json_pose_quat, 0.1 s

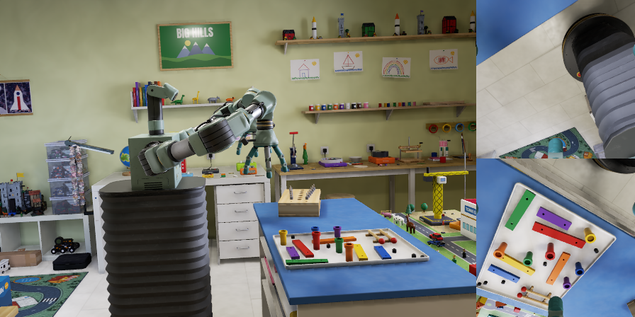R 443 -276 331, 0 0 -100, 0 100 0, 142, tips 0 -82 147, 71 41 147, -71 41 147. L 433 131 361, 0 0 -100, 0 -100 0, 142, tips 0 82 147, 71 -41 147, -71 -41 147. Base. Camera 294 -1835 557, 3 99 -11, 100 -4 -5
{"right": {"position": [0.443, -0.276, 0.331], "rotation": [0.001, 0.000, -1.000, 0.000], "gripper": 0.142, "thumb": [0.000, -0.082, 0.147], "index": [0.071, 0.041, 0.147], "middle": [-0.071, 0.041, 0.147]}, "left": {"position": [0.433, 0.131, 0.361], "rotation": [0.001, -1.000, -0.001, 0.001], "gripper": 0.142, "thumb": [0.000, 0.082, 0.147], "index": [0.071, -0.041, 0.147], "middle": [-0.071, -0.041, 0.147]}, "base": [0.000, 0.000, 0.000]}

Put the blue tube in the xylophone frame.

{"right": {"position": [0.444, -0.276, 0.331]}, "left": {"position": [0.433, 0.131, 0.360]}, "base": [0.019, 0.008, -0.096]}
